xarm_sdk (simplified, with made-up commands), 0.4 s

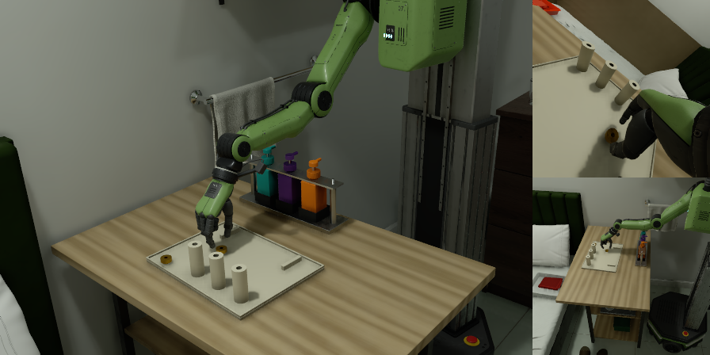R 678 -40 808, -5 -2 -100, 96 28 -5, 24, tips 15 20 124, 15 74 126, 6 44 74, -10 40 66. Base. Camera 1308 1062 1505, -53 -75 -40, -80 59 -5
arm.set_servo_cartesian([677.9, -40.1, 808.5, -176.9, 0.0, 106.2])
arm.set_gripper_position(213)
arm.move_thumb(14.6, 19.7, 124.3)
arm.move_index(15.1, 73.8, 125.6)
arm.move_middle(6.2, 43.7, 74.2)
arm.move_ring(-9.9, 40.3, 65.9)
base.move(0.0, 0.0, 0.0)

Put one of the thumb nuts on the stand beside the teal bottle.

arm.set_servo_cartesian([677.9, -39.1, 788.2, -177.4, -0.1, 105.7])
arm.set_gripper_position(211)
arm.move_thumb(14.8, 19.5, 124.3)
arm.move_index(14.5, 74.0, 125.3)
arm.move_middle(6.2, 43.7, 74.3)
arm.move_ring(-9.9, 40.3, 66.0)
